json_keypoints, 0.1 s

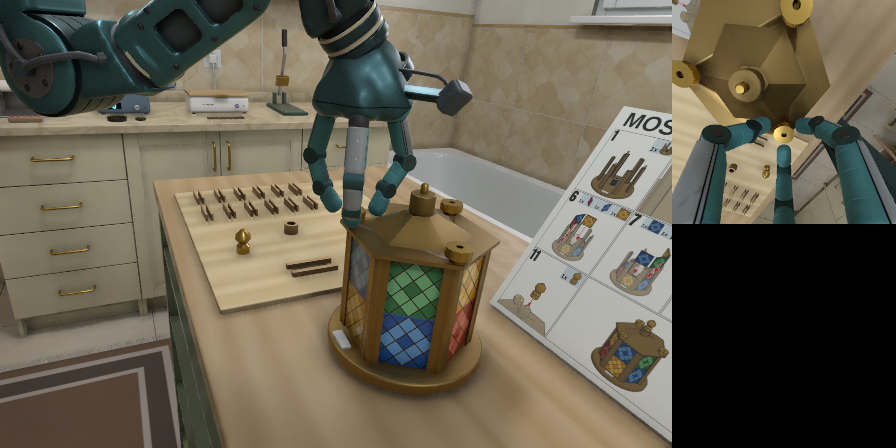R 327 -351 162, 0 -1 -100, -93 36 0, 34, tips 0 -27 153, 21 12 153, -21 12 152. Base. Camera -6 -637 324, 68 63 -39, 70 -71 7
{"arm": {"points": [327.5, -350.6, 281.5, 352.5, -361.1, 161.5, 302.3, -341.5, 161.5], "thumb": [0.0, -27.1, 153.1], "index": [21.0, 12.1, 152.8], "middle": [-21.1, 12.2, 152.3]}, "base": [0.0, 0.0, 0.000]}

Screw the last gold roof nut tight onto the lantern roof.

{"arm": {"points": [327.8, -352.4, 281.6, 354.5, -351.1, 161.6, 300.5, -353.9, 161.7], "thumb": [0.0, -26.9, 153.0], "index": [20.9, 12.1, 152.9], "middle": [-22.0, 12.4, 152.8]}, "base": [0.1, 0.0, 0.000]}
